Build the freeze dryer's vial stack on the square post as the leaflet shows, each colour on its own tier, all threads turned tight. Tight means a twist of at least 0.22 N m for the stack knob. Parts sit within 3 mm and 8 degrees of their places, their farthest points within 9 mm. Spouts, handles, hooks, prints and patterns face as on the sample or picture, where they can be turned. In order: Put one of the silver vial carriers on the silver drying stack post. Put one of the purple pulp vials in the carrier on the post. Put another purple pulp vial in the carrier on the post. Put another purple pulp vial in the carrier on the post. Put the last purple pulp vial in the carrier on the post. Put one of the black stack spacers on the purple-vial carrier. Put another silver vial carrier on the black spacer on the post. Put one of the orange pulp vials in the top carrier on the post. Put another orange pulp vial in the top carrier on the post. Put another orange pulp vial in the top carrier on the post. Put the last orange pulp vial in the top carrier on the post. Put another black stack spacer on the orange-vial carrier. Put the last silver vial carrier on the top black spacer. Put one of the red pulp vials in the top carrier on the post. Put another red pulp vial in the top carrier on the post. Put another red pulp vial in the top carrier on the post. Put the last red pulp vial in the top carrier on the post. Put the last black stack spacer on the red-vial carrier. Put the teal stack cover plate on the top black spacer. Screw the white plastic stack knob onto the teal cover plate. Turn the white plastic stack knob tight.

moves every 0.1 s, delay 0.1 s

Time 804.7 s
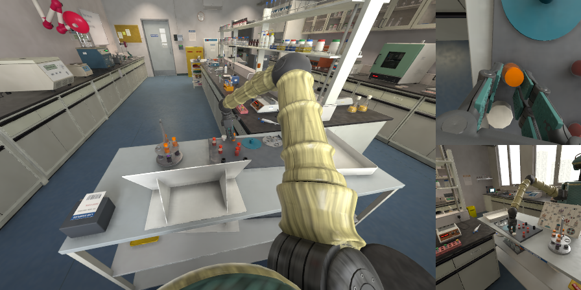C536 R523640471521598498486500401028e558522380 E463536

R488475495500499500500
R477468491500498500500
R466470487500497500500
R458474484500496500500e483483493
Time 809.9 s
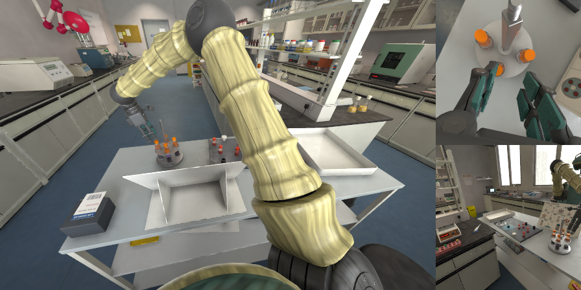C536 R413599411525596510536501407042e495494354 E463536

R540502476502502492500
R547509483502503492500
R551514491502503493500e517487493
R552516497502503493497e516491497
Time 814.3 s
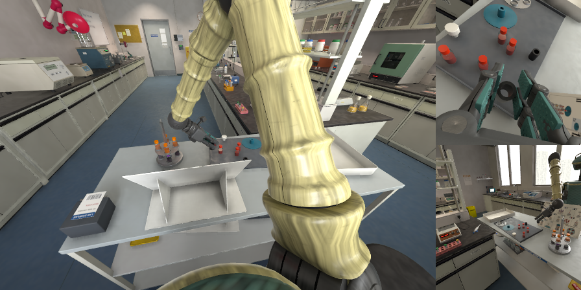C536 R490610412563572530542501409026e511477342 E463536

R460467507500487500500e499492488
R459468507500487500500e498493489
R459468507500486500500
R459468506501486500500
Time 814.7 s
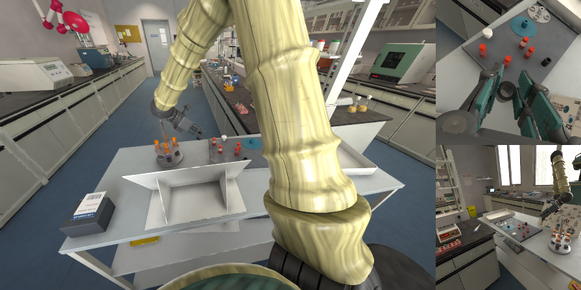C536 R472595415556572541559500419026e510474336 E463536

R459468506501487500500
R458468506500487500500
R458470507500487500500e498499497
R457470507500487501500
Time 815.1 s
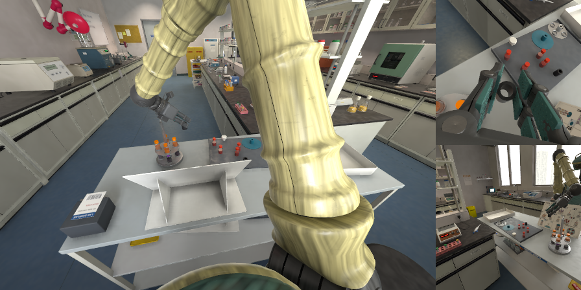C536 R454581418547572552574500433026e508471332 E463536

R456472507500487501500
R456475506501487500500
R460484506501490500500
R466493505500494500500e486508505
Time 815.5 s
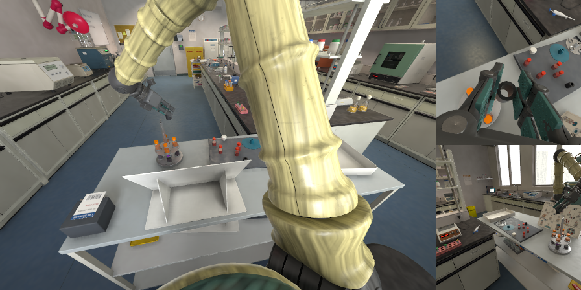C536 R435569422536572560586500448026e505472331 E463536

R479504504500497500500e489508507
R490510502
R498507500
hold
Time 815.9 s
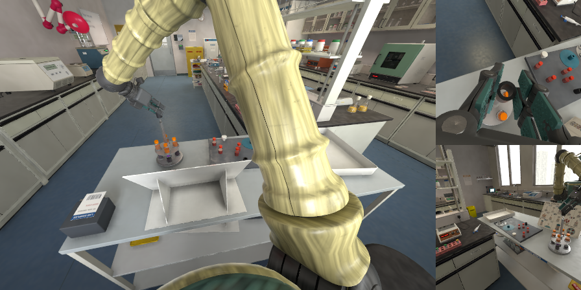C536 R425569423533572562588500453026e499475333 E463536

hold
R500500500
hold
hold
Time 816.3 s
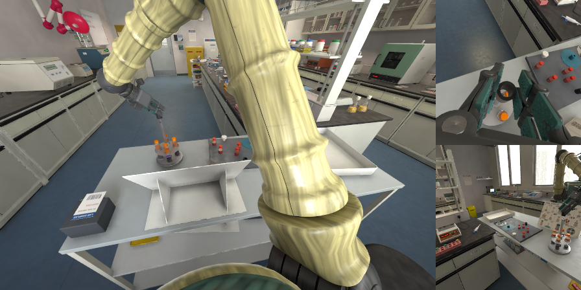C536 R425570423532572562589500453026e499475333 E463536

R500503499
R500507500500500501500
R500510500
R500511499
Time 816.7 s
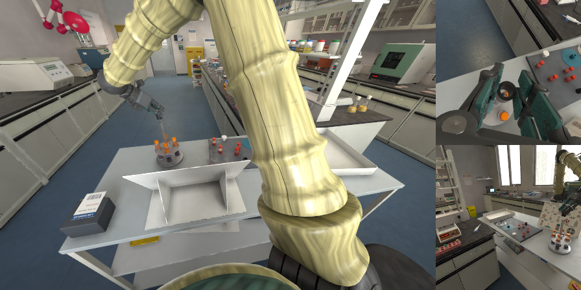C536 R425571423532572562588501453026e499476333 E463536

R500512499
R499513500
R499516500
R500521500e495506506
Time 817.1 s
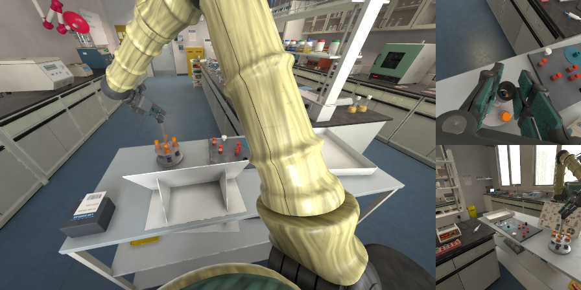C536 R425576423532572562588501453026e497477334 E463536

R500531500e492510508
R500538500e488513509
R500543499e484515510
R499542500e484515510
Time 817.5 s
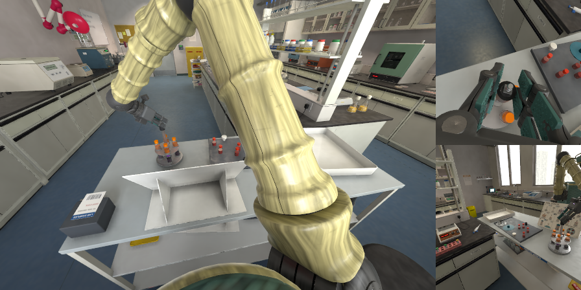C536 R425589423532572562588501453026e492481337 E463536

R500540499e484515509
R500535499e486514508
R500524499e490510505
R500514500e495506503
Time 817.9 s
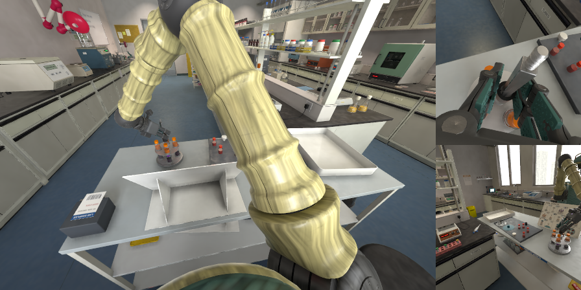C536 R425607423532572562588501453026e486488341 E463536

R500505500e498503502
hold
hold
R500500500500500500513
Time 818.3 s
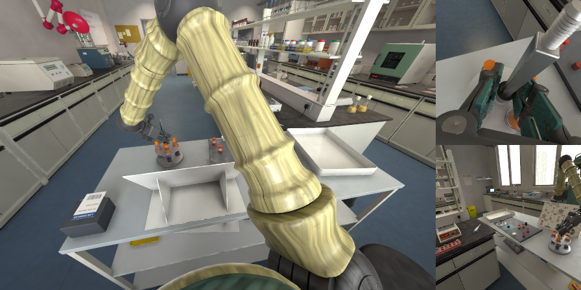C536 R425610423532572562589501454026e484490342 E463536

hold
hold
hold
R499498499
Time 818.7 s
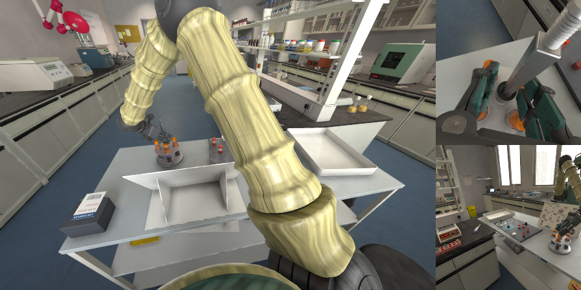C536 R425610423532572562589501454039e484490342 E463536

R499492499
R500484500
R502469501
R503457504500502500500e518484493
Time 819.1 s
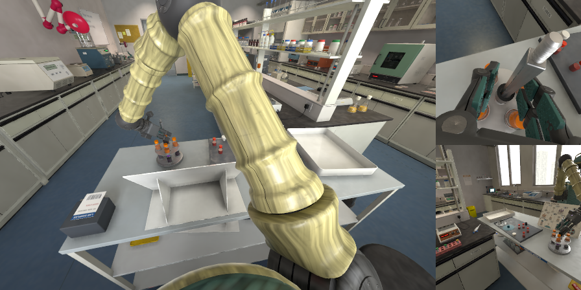C536 R425606423532572562589501454039e485488341 E463536

R506451509500504500500e520486496
R509453515500505500500e519489498
R514465522500505500500e516495503
R521478528500506500500e514500508
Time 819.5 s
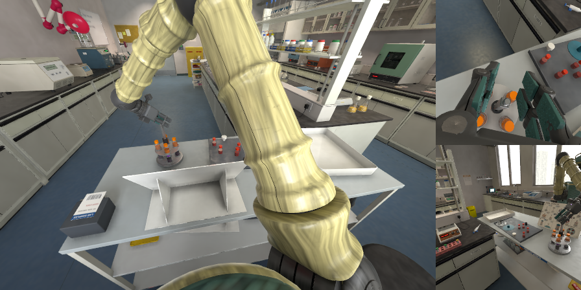C536 R428585428535572560586501449039e494482339 E463536

R532492529500507499500e515502511
R542502527500507499500e519502512
R547509522501507500500e520502511
R549512519501507500500e520501511
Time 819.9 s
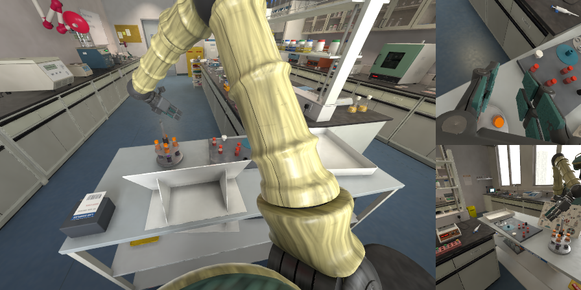C536 R443583440541572556580501440039e501482343 E463536

R549514516500507500500e520501510
R549515515500508500500e520502510
R549516514500508499500e519504511
R549516513500508499500e519504511
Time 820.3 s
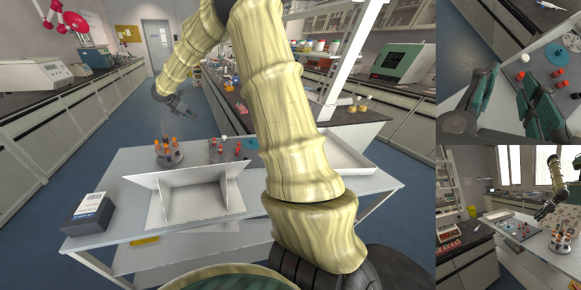C536 R465589447547572551573501431039e510483348 E463536

R548517512500507500500e519504510
R549517512500507500505e519505510
R550517512500508500500e519506511
R548517512500508500500e519507511
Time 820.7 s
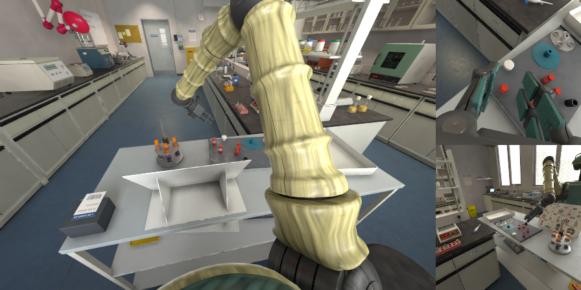C536 R487597453552572545565501424043e519485353 E463536

R548517512500508500500e519508512
R548517512500507499500e519509512
R550517512500507499500e519509512
R550517511500507500500e519510511
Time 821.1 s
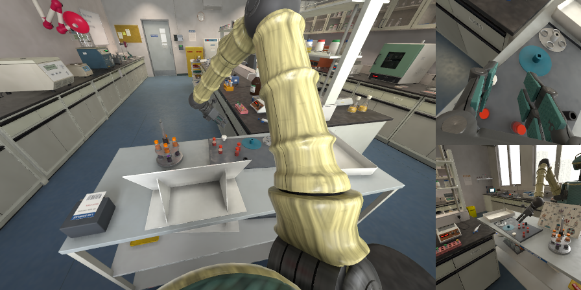C536 R508605458557572539556500417044e528488358 E463536

R550516511501508500500e520510511
R549516510501508500500e520511511
R549515509500507500500e520511510
R550515508500507499500e521511509
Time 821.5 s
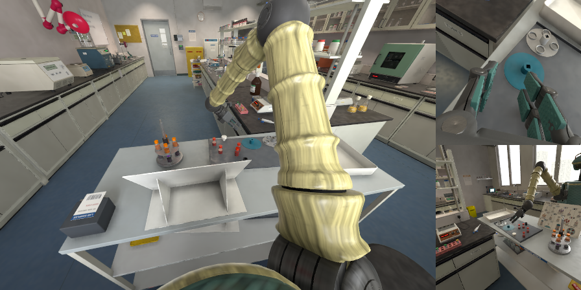C536 R530612463561572532546501411044e537493362 E463536

R551513507500507499500e522511509
R551513507500507500500e522511508
R551512505500508500500e523511507
R552511503500508500500e524511507
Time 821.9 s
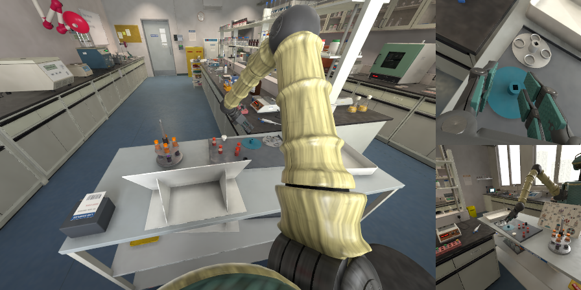C536 R553619466564572525536500407044e546497366 E463536

R552509503500507499500e523510505
R552509501500507499500e523510504
R552509500501507500500e525510503
R551509500501506500500e525510502
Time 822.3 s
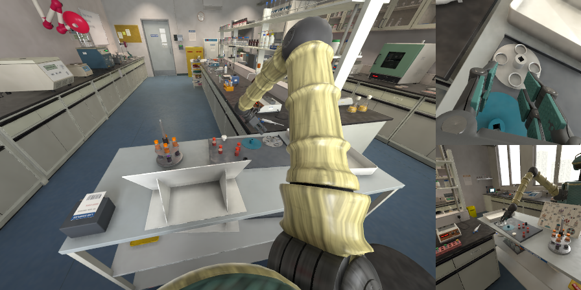C536 R576624467567572517525500403044e557502369 E463536

R550510500500504499500e523510502
R545511500500502499500e521510502
R531510500500501500500
R518508499500501500500
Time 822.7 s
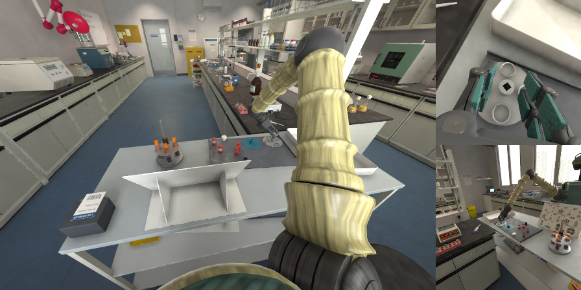C536 R597629467568572513519500402044e568507369 E463536

R507503499
hold
hold
hold
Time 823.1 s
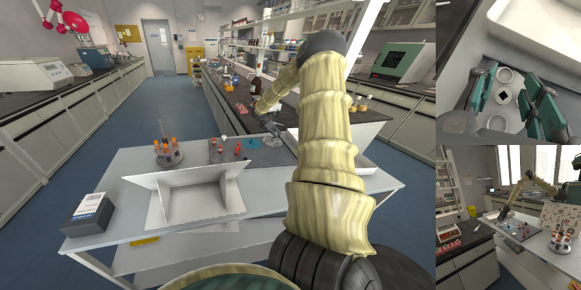C536 R599630466568572513519500402044e570508369 E463536

R499499499
hold
R500503500
R500508500
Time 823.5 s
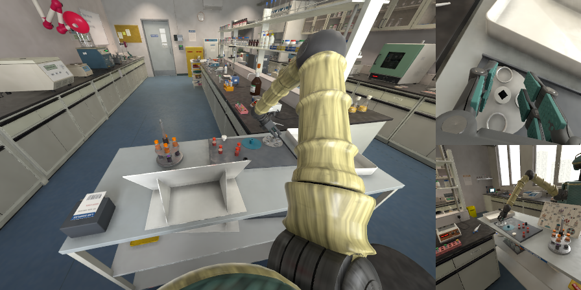C536 R600630467568572513519500402044e570509370 E463536

R499512499
R499515499
R499514499
R499509500
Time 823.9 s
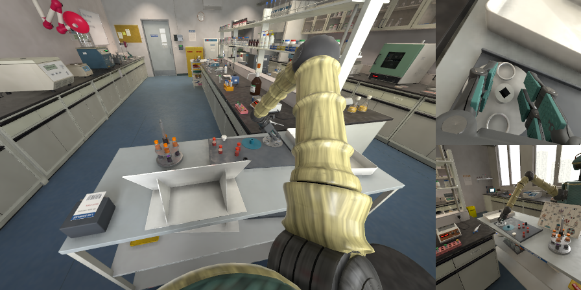C536 R600636467568572513519500402044e569511372 E463536

R499504500e503503501
hold
hold
hold
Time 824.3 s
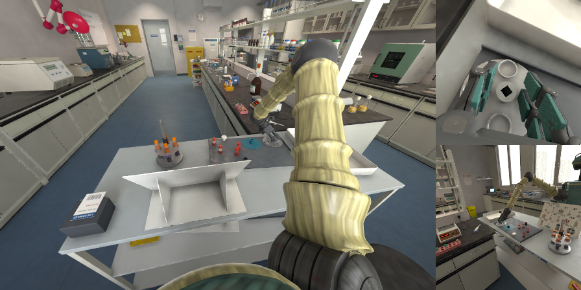C536 R599638467568572513519500402044e569513373 E463536

R499499499500500500474
R500499499
hold
hold
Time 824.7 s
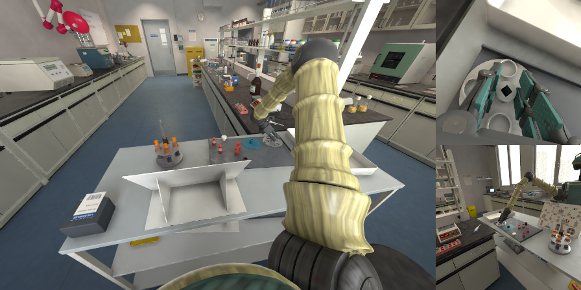C536 R600638467568572513519500402029e569513373 E463536

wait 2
R499495500
R499488499
R493477497
R482466495e496479487
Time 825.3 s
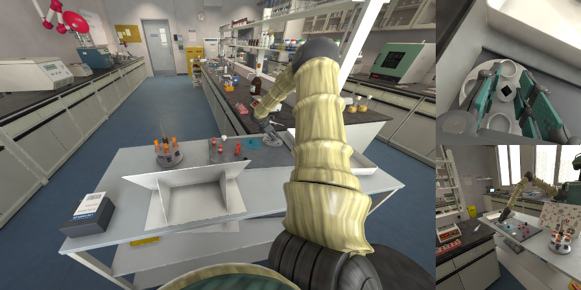C536 R599637466568572513519500402029e569512372 E463536

R470461492e491476486
R461463488e486477487
R455467486e482480489
R452472486e481483491
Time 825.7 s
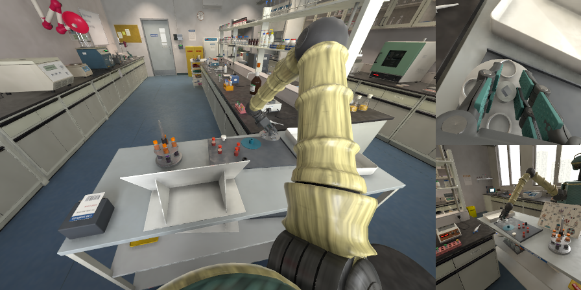C536 R587623463568572513519500402029e563501365 E463536

R451475486e480486492
R452478487500500500500e479488493
R453481487e479489493
R453483489e478489493
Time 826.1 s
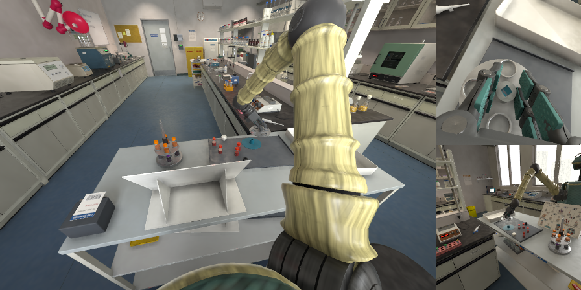C536 R568611458568572514519501402029e556493362 E463536

R453485489e477490493
R451482487e476489492
R449479485e475489491
R450480485500499500500e475490492
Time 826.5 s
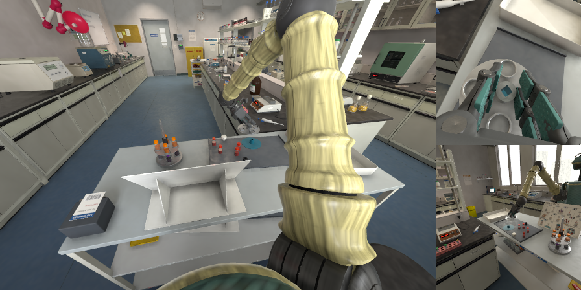C536 R547604453568572514519501402029e545488358 E463536

R451482487e475492492
R452482488e475493492
R451481487e475494492
R451481486e474495492
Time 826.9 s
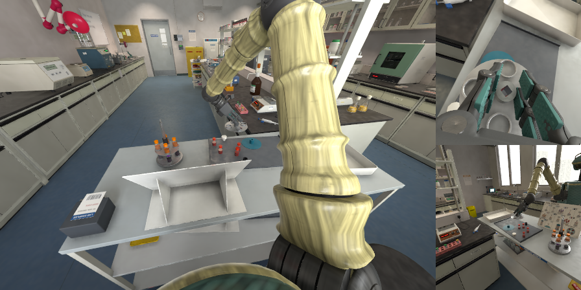C536 R526596448568572514520501402029e534484354 E463536

R451481486e474496492
R451481487e474497492
R451481488e473497492
R452482487e473498492
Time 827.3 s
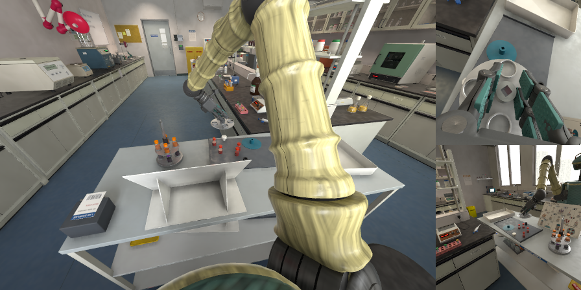C536 R504587443568572515520501402029e523482350 E463536

R452481487e473499491
R452481487500499500500e473500491
R452481487e473501492
R451482487e472503492
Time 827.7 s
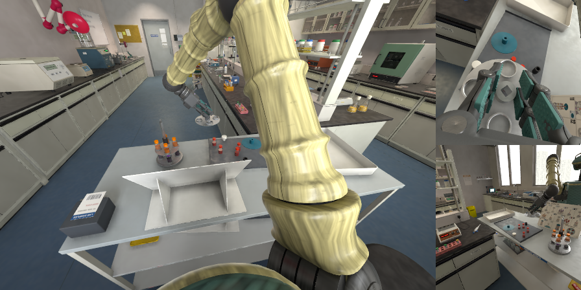C536 R483579437568572515521501402029e511481347 E463536

R452482487e472504492
R452482487e472504492
R451482487e471506493
R451484487
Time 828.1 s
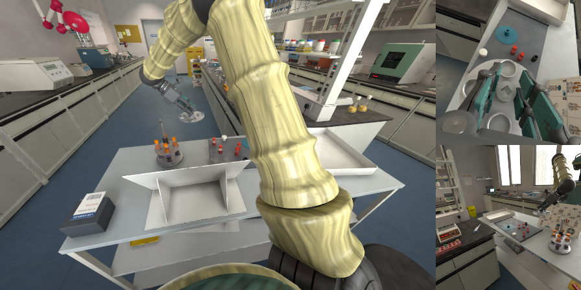C536 R462572432568572515521501402029e499483343 E463536

R451485487
R451488486
R452493487
R456501488
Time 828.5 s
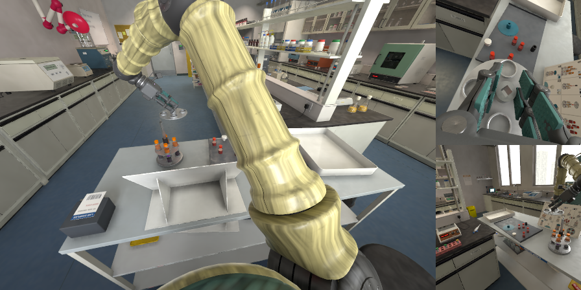C536 R440565426568572515521500402029e485487340 E463536

R468508492e479515501
R483512496
R495510498
hold
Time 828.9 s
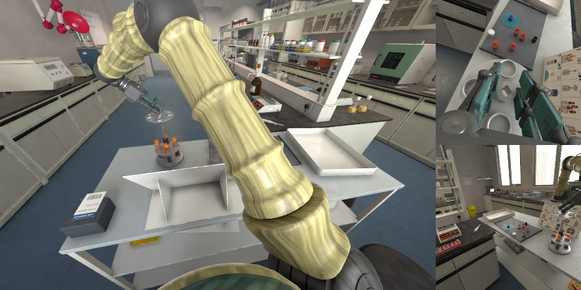C536 R426568423568572515521501402029e475494340 E463536

R500500499
hold
hold
hold
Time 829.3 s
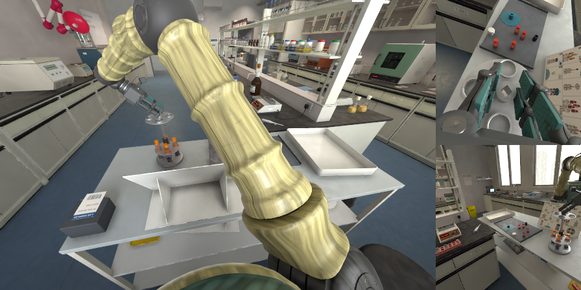C536 R425570423568572515521501402029e475494340 E463536

hold
hold
R501499500
hold
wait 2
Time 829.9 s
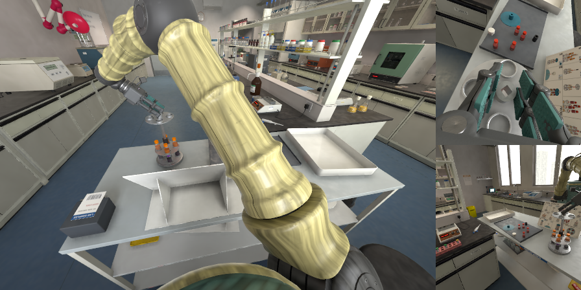C536 R426570423568572515521501402029e475494340 E463536

R499502499
R499506499
R499510499
R500511499
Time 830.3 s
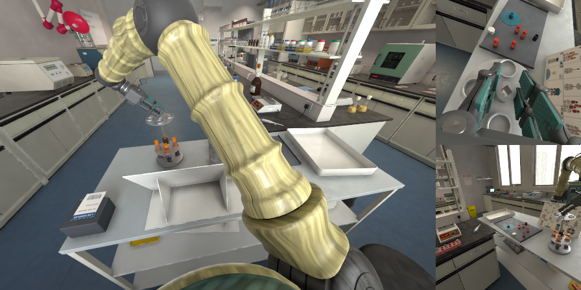C536 R425572423568572515521501402029e474494340 E463536

R500511499
R500512499
R499515499
R499521500
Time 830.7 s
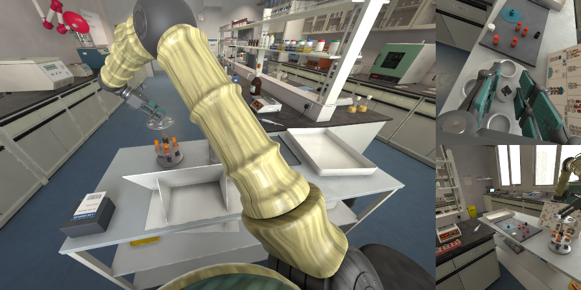C536 R425577423568572515521501402029e474496341 E463536

R500533499
R500539499e496514510
R500540499e496515511
R500536499
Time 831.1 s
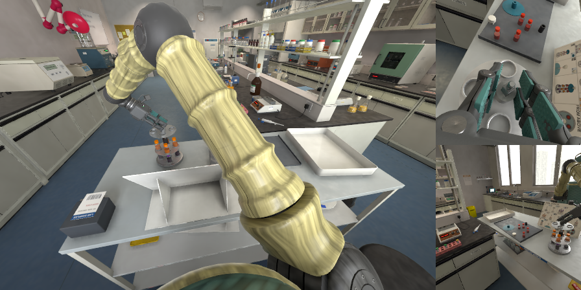C536 R425591423568572515521501402029e471500344 E463536

R500524499
R500513499
R500504499
hold
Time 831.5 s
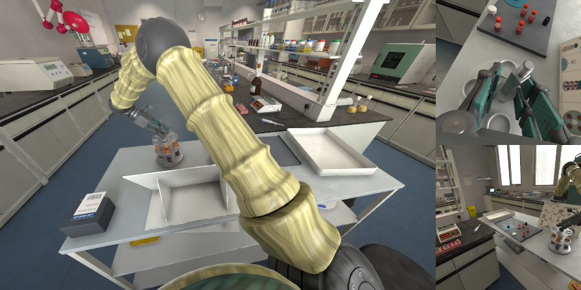C536 R425601423568572515521501402029e469505346 E463536

R500500499
hold
R500500499500500500515
hold
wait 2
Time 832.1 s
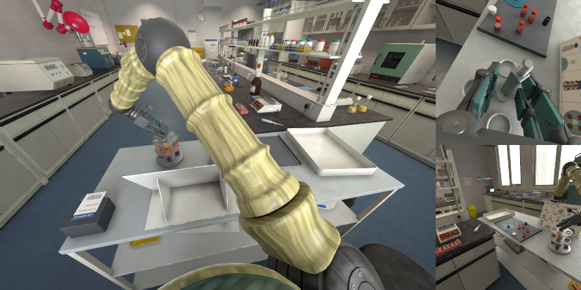C536 R425601423568572515521501402043e469505346 E463536

hold
R500493500
R501484500
R504470500499499502500
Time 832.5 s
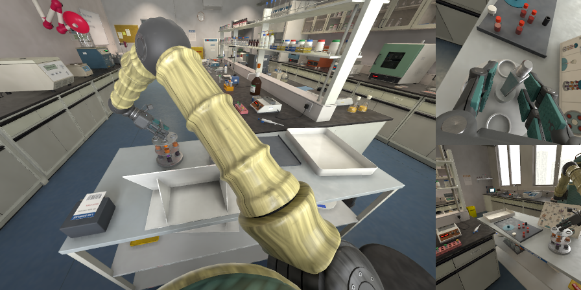C536 R425600423568572515521501402044e469505346 E463536

R508460501499498504500
R517462502499498506500e532472497
R527473503498498507500
R538490506498498508500
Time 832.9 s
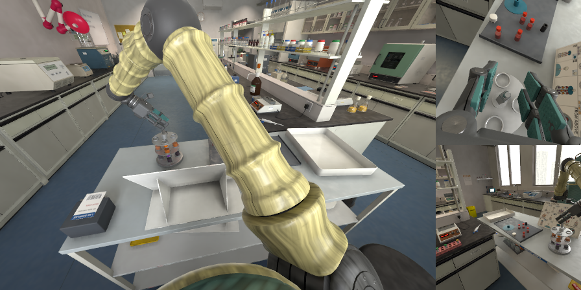C536 R429586423563576516523501403044e478495344 E463536

R545504507497498508500
R546516506497497508500
R544524507497497509497
R543529507497497509500e549496516
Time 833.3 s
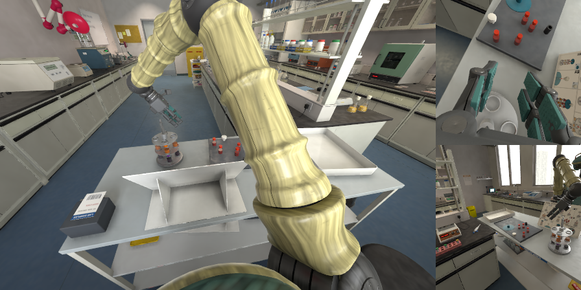C536 R447586426553583515527501404044e498486346 E463536

R542531506497497509500e549500517
R541532506497498509500e547502516
R541532505497498509500e547504516
R540532505497497509500e548507515
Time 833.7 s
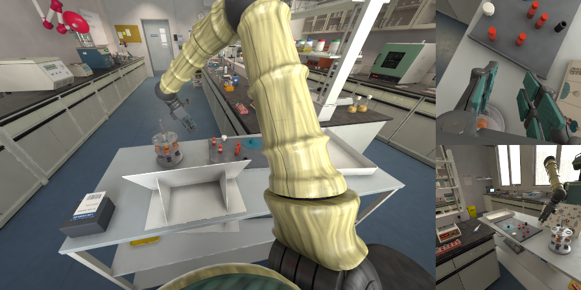C536 R466600428541590514531500405041e519485353 E463536

R541532506497497509500e548510515
R541532506497497509500e549513515
R539532505497497508500e547515514
R537532505497497507500
